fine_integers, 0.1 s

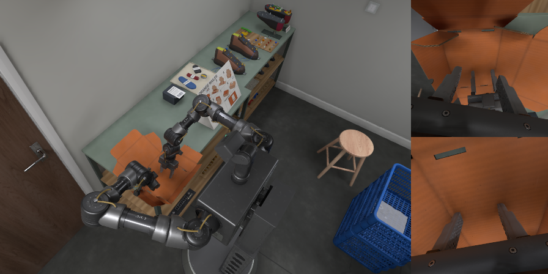R 489 -29 17, -1 31 -95, -100 -4 0, 58. L 457 103 149, 12 -33 -94, 97 -17 19, 58. Base. Camera -88 520 1443, 31 -52 -80, -81 -58 6
48932,-2905,1711,-20936,20123,3277,5804,45657,10267,14896,21710,17620,-1638,5800,0,0,0

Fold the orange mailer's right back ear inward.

48938,-3016,501,-20937,20103,3161,5794,46254,7605,12611,21051,19811,-2225,5800,-1,0,0
